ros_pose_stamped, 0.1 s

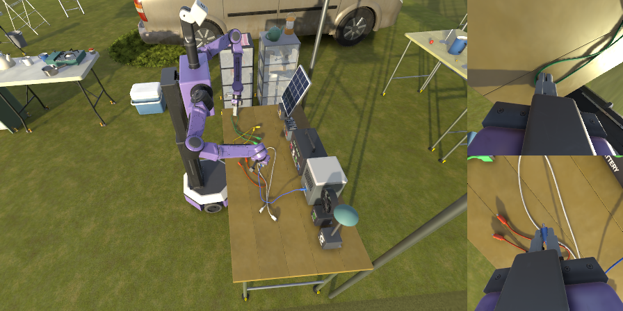R 365 -446 89, 21 32 -93, 83 -55 0, 12. L 290 140 17, -18 -37 -91, -50 -76 41, 2. Base. Camera 116 -1278 1154, 6 66 -75, 99 -15 -4
right_pose: {position: {x: 0.3650, y: -0.4457, z: 0.0890}, orientation: {x: -0.864, y: -0.465, z: -0.169, w: 0.092}}
right_gripper: {position: 0.0120}
left_pose: {position: {x: 0.2903, y: 0.1403, z: 0.0167}, orientation: {x: 0.938, y: -0.274, z: -0.036, w: 0.208}}
left_gripper: {position: 0.0015}
base: {forward: 0.0000, left: 0.0000, turn_left: 0.000}

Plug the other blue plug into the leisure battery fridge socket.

right_pose: {position: {x: 0.4223, y: -0.4552, z: 0.0858}, orientation: {x: -0.932, y: -0.308, z: -0.183, w: 0.059}}
right_gripper: {position: 0.0000}
left_pose: {position: {x: 0.2902, y: 0.1404, z: 0.0168}, orientation: {x: 0.938, y: -0.274, z: -0.036, w: 0.208}}
left_gripper: {position: 0.0058}
base: {forward: 0.0001, left: 0.0000, turn_left: 0.000}
